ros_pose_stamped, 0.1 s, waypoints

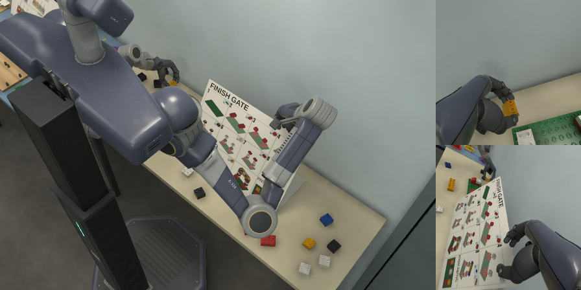R 403 -321 310, 0 0 -100, 50 87 0, 42, tips 15 18 124, 24 75 125, 6 75 125, -10 40 66, -22 39 59. L 461 260 81, 3 -34 -94, -99 -15 2, 25, tips 15 -27 125, 24 -67 125, 7 -68 125, -10 -41 57, -21 -40 52. Base. Camera -324 -727 1328, 44 41 -80, 68 -73 -1
right_pose: {position: {x: 0.4034, y: -0.3210, z: 0.3095}, orientation: {x: -0.259, y: -0.966, z: -0.001, w: 0.002}}
right_gripper: {position: 0.0425}
right_thumb: {thumb_x: 0.0152, thumb_y: 0.0177, thumb_z: 0.1242}
right_index: {index_x: 0.0237, index_y: 0.0750, index_z: 0.1251}
right_middle: {middle_x: 0.0063, middle_y: 0.0754, middle_z: 0.1248}
right_ring: {ring_x: -0.0099, ring_y: 0.0400, ring_z: 0.0662}
right_little: {little_x: -0.0216, little_y: 0.0389, little_z: 0.0595}
left_pose: {position: {x: 0.4615, y: 0.2598, z: 0.0812}, orientation: {x: 0.749, y: -0.640, z: 0.124, w: 0.119}}
left_gripper: {position: 0.0255}
left_thumb: {thumb_x: 0.0149, thumb_y: -0.0273, thumb_z: 0.1246}
left_index: {index_x: 0.0241, index_y: -0.0674, index_z: 0.1253}
left_middle: {middle_x: 0.0072, middle_y: -0.0681, middle_z: 0.1251}
left_ring: {ring_x: -0.0096, ring_y: -0.0410, ring_z: 0.0575}
left_little: {little_x: -0.0214, little_y: -0.0403, little_z: 0.0524}
base: {forward: 0.0000, left: 0.0000, turn_left: 0.000}

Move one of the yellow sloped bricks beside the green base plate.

right_pose: {position: {x: 0.4036, y: -0.3215, z: 0.3093}, orientation: {x: -0.259, y: -0.966, z: -0.001, w: 0.002}}
right_thumb: {thumb_x: 0.0153, thumb_y: 0.0177, thumb_z: 0.1242}
right_index: {index_x: 0.0237, index_y: 0.0749, index_z: 0.1251}
right_middle: {middle_x: 0.0063, middle_y: 0.0753, middle_z: 0.1248}
right_ring: {ring_x: -0.0099, ring_y: 0.0400, ring_z: 0.0656}
right_little: {little_x: -0.0214, little_y: 0.0389, little_z: 0.0595}
left_pose: {position: {x: 0.4471, y: 0.2607, z: 0.0896}, orientation: {x: 0.697, y: -0.697, z: 0.111, w: 0.128}}
left_gripper: {position: 0.0110}
left_thumb: {thumb_x: 0.0189, thumb_y: -0.0600, thumb_z: 0.1114}
left_index: {index_x: 0.0216, index_y: -0.0498, index_z: 0.1195}
left_middle: {middle_x: 0.0060, middle_y: -0.0521, middle_z: 0.1190}
left_ring: {ring_x: -0.0097, ring_y: -0.0408, ring_z: 0.0578}
left_little: {little_x: -0.0211, little_y: -0.0404, little_z: 0.0524}
base: {forward: -0.0001, left: -0.0001, turn_left: -0.001}
